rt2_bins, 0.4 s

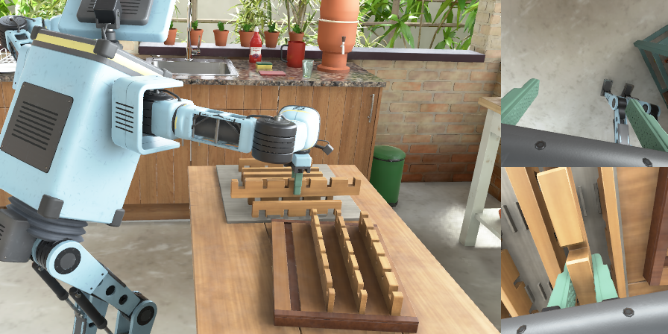R 421 -465 79, 0 0 -100, -67 -74 0, 20. L 409 437 241, 0 0 -100, 0 -100 0, 110. Base. Camera -777 -1238 706, 73 58 -37, 64 -77 5

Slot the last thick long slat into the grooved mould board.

0 95 106 152 127 127 175 255 128 128 128 128 128 128 0 128 128 128
